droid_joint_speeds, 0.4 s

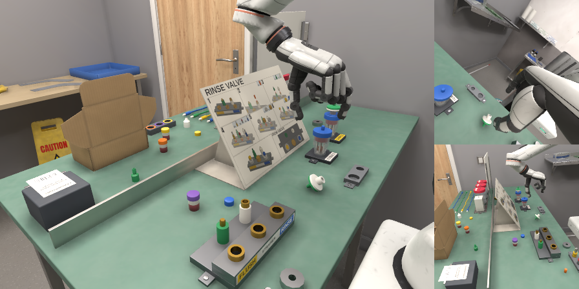R joints 18 13 102 -72 130 103, 384 -231 215, -14 -7 -99, -95 -26 15, 54, tips 21 13 177, 21 114 178, 9 62 106, -14 57 94, -30 55 85. Torso joints 515. Base. Camera 129 447 452, 60 -68 -42, -76 -65 -3

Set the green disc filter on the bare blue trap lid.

[-0.23, 0.02, 0.24, -0.21, -0.23, -0.17, 0.82, 0.005, 0.059, -0.007, 0.008, -0.060, -0.010, 0.000, 0.000, -0.010, 0.000, 0.001, -0.008, -0.001, 0.003, -0.008, 0.000, 0.000, 0.000, 0.000]
